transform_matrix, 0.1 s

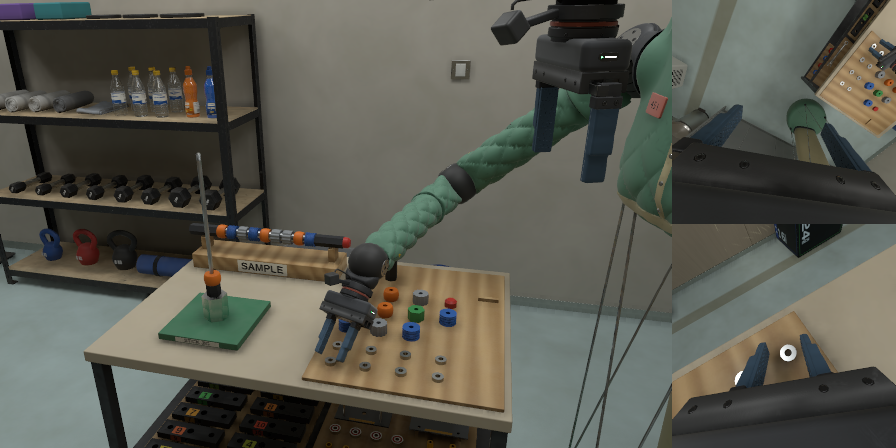R 814 25 819, 45 54 -71, 77 -64 0, 44. L 574 445 1343, 0 0 -100, 0 -100 0, 110. Base. Camera 861 1014 1503, -6 -93 -37, -100 7 -2
right matrix: 0.453 0.770 0.449 0.814 0.545 -0.638 0.543 0.025 0.705 -0.002 -0.709 0.819; gripper: 0.044
left matrix: 1.000 0.001 -0.002 0.574 0.001 -1.000 -0.002 0.445 -0.002 0.002 -1.000 1.343; gripper: 0.110
base: 0.000 0.000 0.000

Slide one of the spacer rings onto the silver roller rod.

right matrix: 0.452 0.770 0.450 0.814 0.546 -0.638 0.543 0.024 0.705 0.000 -0.709 0.805
left matrix: 1.000 0.000 -0.001 0.573 0.000 -1.000 -0.001 0.445 -0.001 0.001 -1.000 1.343
